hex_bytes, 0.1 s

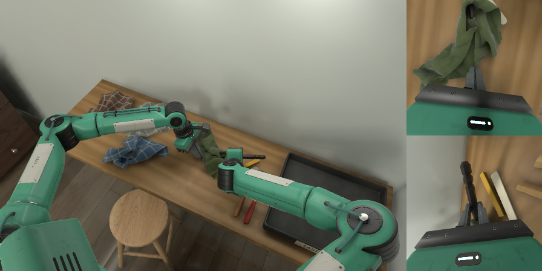R 133 857 540, 26 63 73, 6 74 -67, 17. L -17 902 580, 36 92 -16, -47 3 -88, 2. Base. Camera 927, 0 80 60, 100 0 0

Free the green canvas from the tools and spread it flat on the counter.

800800800800800800FFF7E18077F5800800800FE6800800800
